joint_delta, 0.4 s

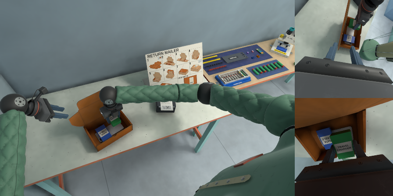R joints 50 15 -69 91 50 -96 62, 724 92 112, 0 0 -100, 6 -100 0, 52. L joints 32 42 -24 95 87 -90 -57, 785 307 265, 0 -64 -76, -100 -6 6, 41. Torso joints 839. Base. Camera 175 268 1007, 50 -37 -78, -55 -83 4

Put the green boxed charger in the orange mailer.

R493499496488492513494499 B500500500
